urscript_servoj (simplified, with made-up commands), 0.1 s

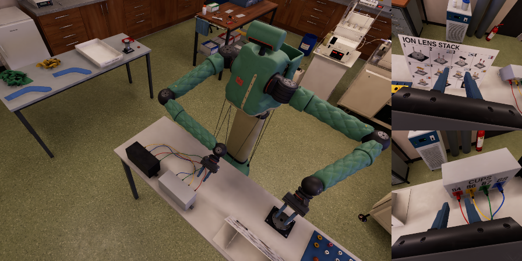R joints 75 9 -101 103 -154 84 97, 721 222 147, 71 8 -70, 11 -99 0, 36. L joints 99 100 -105 116 -112 40 25, 664 686 334, 74 -1 -67, -1 -100 0, 36. Torso joints 848. Base. Camera 1250 609 1326, -49 -44 -75, -73 67 8
right: servoj([1.3101, 0.1578, -1.7685, 1.8007, -2.6951, 1.4647, 1.7010])
right: rq_move(171)
left: servoj([1.7361, 1.7505, -1.8243, 2.0226, -1.9554, 0.7010, 0.4287])
left: rq_move(171)
set_torso([0.848])
set_base([0.000, 0.000, 0.0000])

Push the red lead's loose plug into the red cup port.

right: servoj([1.3343, 0.1617, -1.7471, 1.8401, -2.6645, 1.5027, 1.6971])
set_base([0.000, 0.000, -0.0001])
